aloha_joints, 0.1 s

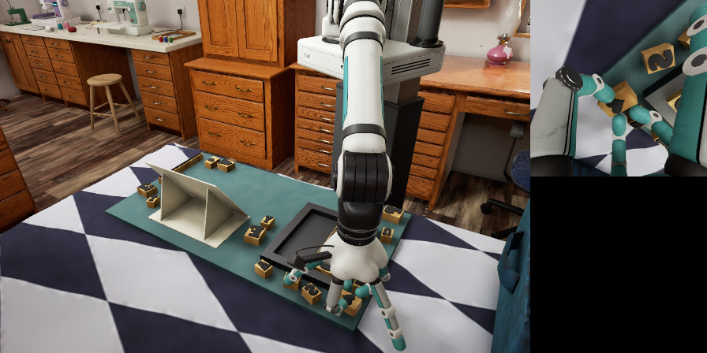R joints -51 77 47 0 56 -149, 512 553 42, 0 0 -100, -94 -34 0, 27, tips 0 -21 133, 104 -34 136, 12 18 132, -12 18 132, -105 -34 136. Torso joints 741. Base. Camera 847 866 567, -42 -74 -52, -86 51 -4
[-0.885, 1.348, 0.812, 0.001, 0.979, -2.602, 0.17, 0.000, -0.021, 0.133, 0.104, -0.034, 0.136, 0.012, 0.018, 0.132, -0.012, 0.018, 0.132, -0.105, -0.034, 0.136, 0.741, 0.000, 0.000, 0.000]

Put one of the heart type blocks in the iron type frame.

[-0.881, 1.226, 0.995, 0.001, 0.919, -2.606, 0.15, 0.000, -0.019, 0.131, 0.101, -0.032, 0.139, 0.012, 0.016, 0.131, -0.011, 0.016, 0.131, -0.101, -0.033, 0.139, 0.742, 0.000, 0.000, 0.000]
